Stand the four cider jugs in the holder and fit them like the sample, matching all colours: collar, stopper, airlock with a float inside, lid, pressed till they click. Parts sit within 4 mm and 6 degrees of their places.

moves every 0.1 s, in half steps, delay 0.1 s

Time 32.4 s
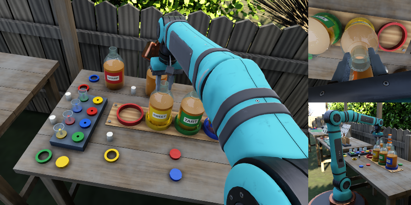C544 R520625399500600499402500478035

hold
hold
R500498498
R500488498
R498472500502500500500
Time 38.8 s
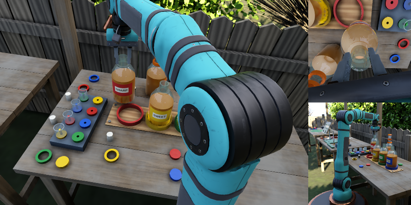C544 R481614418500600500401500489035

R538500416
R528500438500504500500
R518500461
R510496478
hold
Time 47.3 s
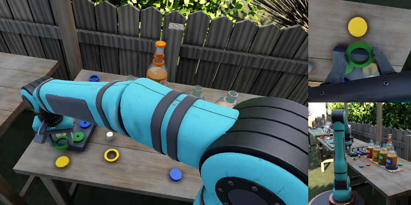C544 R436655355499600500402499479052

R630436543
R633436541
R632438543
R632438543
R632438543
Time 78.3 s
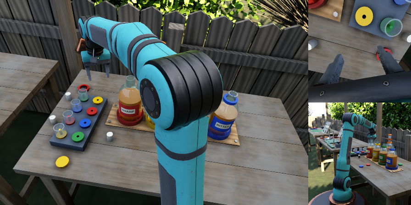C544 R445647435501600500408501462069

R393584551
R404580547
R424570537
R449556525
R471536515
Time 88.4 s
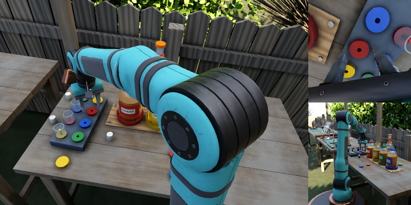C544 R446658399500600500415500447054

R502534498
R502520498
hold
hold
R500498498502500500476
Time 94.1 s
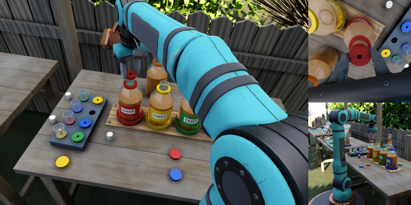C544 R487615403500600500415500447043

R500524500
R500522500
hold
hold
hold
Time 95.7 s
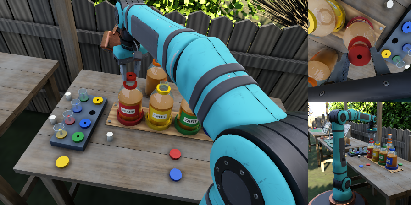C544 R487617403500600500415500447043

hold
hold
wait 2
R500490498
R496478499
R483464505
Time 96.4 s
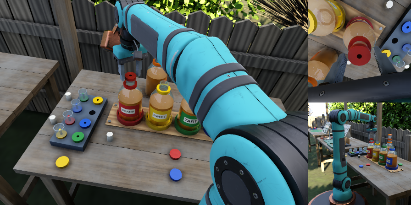C544 R487615403500600500415500447056

R465454512
R443466520
R424484526
R415520529
R418554527
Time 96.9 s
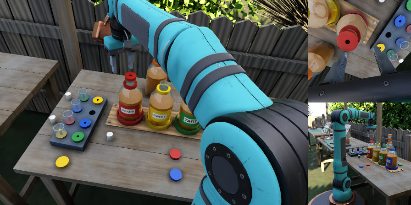C544 R476611407500600500415500447056

R424584524
R430602524
R433614522
R435618522
R435620520
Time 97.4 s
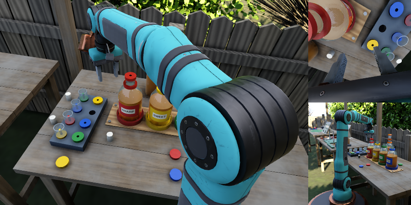C544 R462630412500600500415500447056

R437620521
R444614518
R450604515
R465582512
R476560508
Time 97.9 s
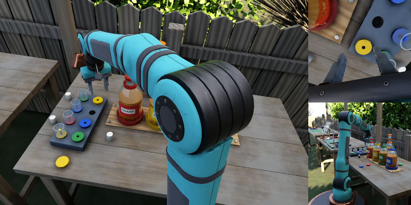C544 R451652416500600500415500447056

R489536502
hold
hold
hold
hold
R500516500
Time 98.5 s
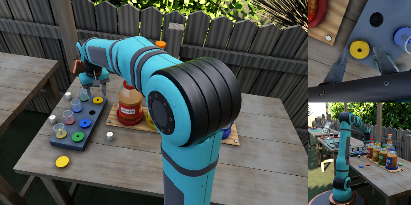C544 R449657416500600500415500447056

R500534498
R502542498
R502534498
R502520498
hold
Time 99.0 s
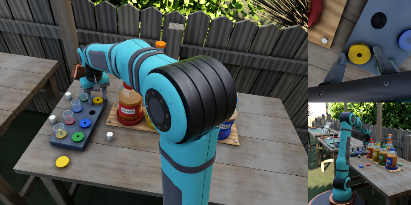C544 R449664416500600500415500447056

hold
R502498498500500500475
hold
hold
hold
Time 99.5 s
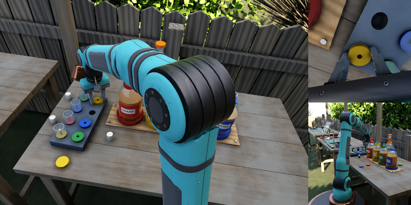C544 R449664416500600500415500447043

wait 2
R502484498
R502466498
R506436499
R512408500
R530388504
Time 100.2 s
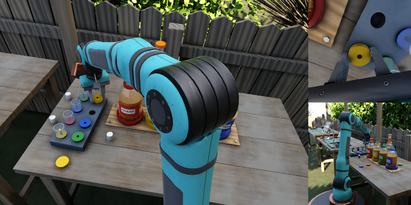C544 R450657416500600500415500447043

R550376507
R572378507
R590380509
R602384507
R607384506
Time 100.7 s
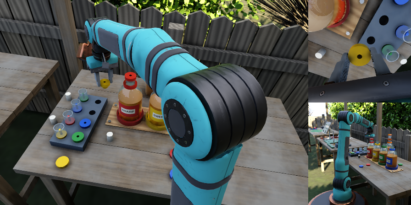C544 R463634418500600500415500447043

R608386500
R609388496
R612398487
R618412477
R625434462
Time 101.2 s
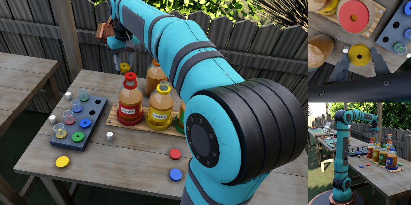C544 R484613417499600500415500447043

R630454449
R632474435
R630486427
R618496424
R601504429
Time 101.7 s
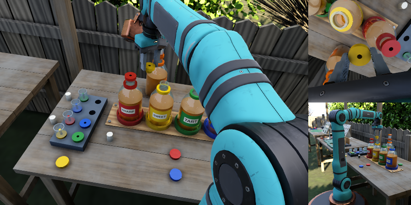C544 R509607406499600500415500447043

R575510445
R550512463
R528508479
hold
hold
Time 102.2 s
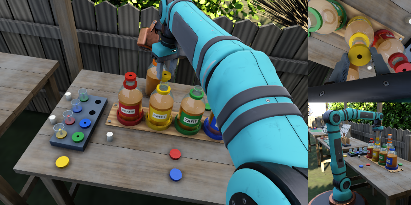C544 R520610399500600500415500447043

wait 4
R498498498
hold
hold
R498506498
R498514498
R500518498
R500516498
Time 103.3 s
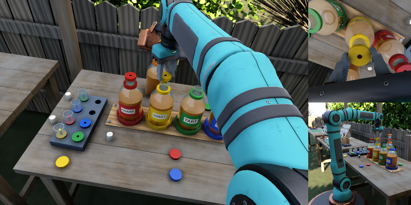C544 R520610398500600500415500447043

R500514498
R500510498
R500510498
R500508498
R500506498
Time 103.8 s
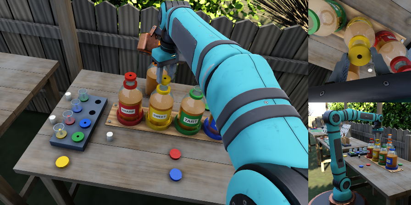C544 R520614398500600500415500447043

hold
hold
hold
R500510498
R500520498
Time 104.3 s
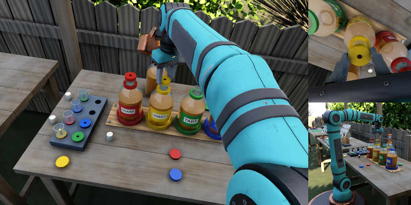C544 R520615398500600500415500447043

R500526500
R500524500
R500522500
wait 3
R500508500
R500496498
R500494498
hold
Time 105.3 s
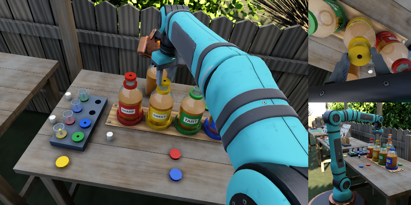C544 R520616398500600500415500447043

hold
hold
R500498498
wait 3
R500498498500500500513
hold
hold
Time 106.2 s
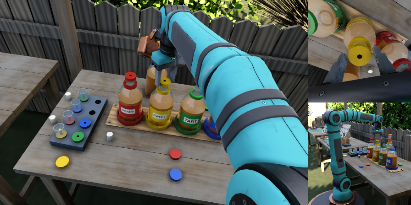C544 R520616398500600500415500447056

hold
R500496498
R499488496
R495476495
R480464486500498500500
R462458475500496500500
R437466458500494500500
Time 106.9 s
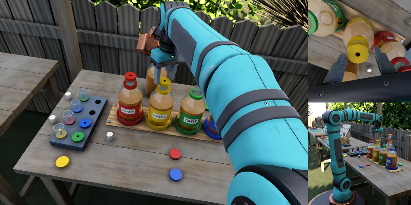C544 R518613397500600500416500446056

R415482445500494500500
R398508438500492500500
R390532437500492502500
R387554442500492502500
R386568448500492502500
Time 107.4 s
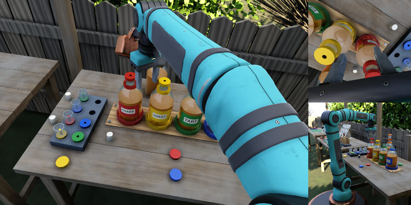C544 R501613387500600500418500442056

R384576456500492502500
R383582464500492502500
R383584474500492502500
R381584482500492502500
R382588490
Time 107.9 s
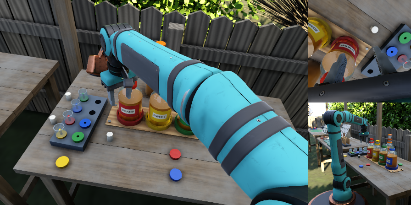C544 R476630380500600500422500438056

R382588498500494502500
R383588505500494502500
R384588509500492502500
R394586511
R406582511500494500500
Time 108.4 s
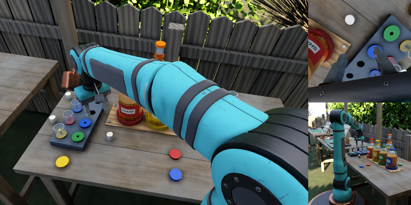C544 R453647381500600500425500434056

R431568507
R454552506500496502500
R475530501
hold
R498504500
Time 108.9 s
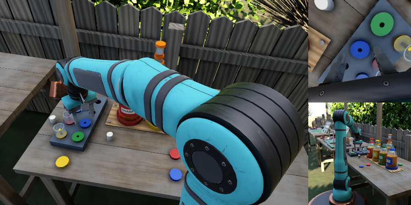C544 R443657382500600500426500432056

hold
hold
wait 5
R502518500
R502536500
R502542500
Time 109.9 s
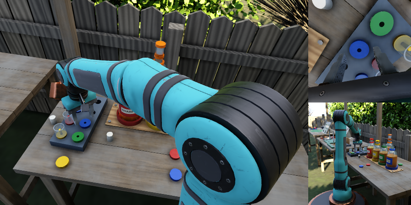C544 R443658382500600500426499432056

R502534498
R502518498
R502508498
hold
R502500498500500500475
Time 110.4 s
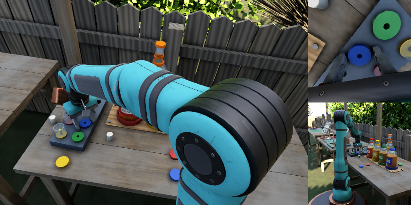C544 R443664382500600500426499432056

hold
hold
hold
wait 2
R502484498
R502466498
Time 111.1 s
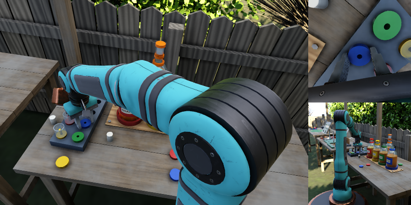C544 R443664382500600499426499432042

R506436499
R514412499
R535394500
R557388502
R583392503500498500500
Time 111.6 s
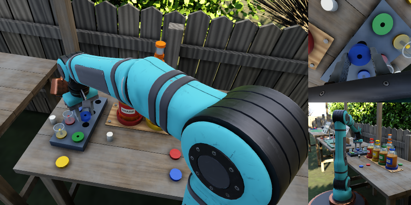C544 R447648382499600500426499432042

R605400505
R621410504
R629414506502498498500
R631418504
R633422505500498498500
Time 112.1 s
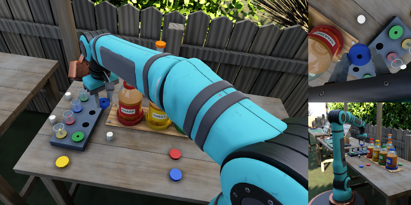C544 R469631384499600500427499432042

R637426505500498498500
R639430506500496498500
R639432506
R639434506
R641438506500498498500
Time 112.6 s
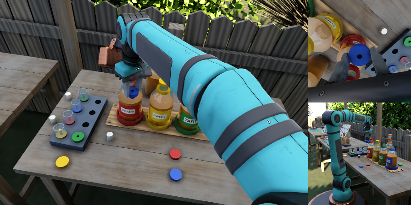C544 R496617385499600500428499430042

R643442507
R645452507500498498500
R647462507500498498500
R651474506500496498500
R653484506
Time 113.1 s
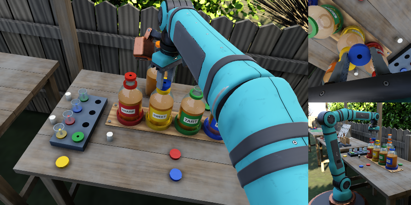C544 R524608386499600500429499429042

R655492507
R655496507498498498500
R655498509
R655500507498496498500
R655500507
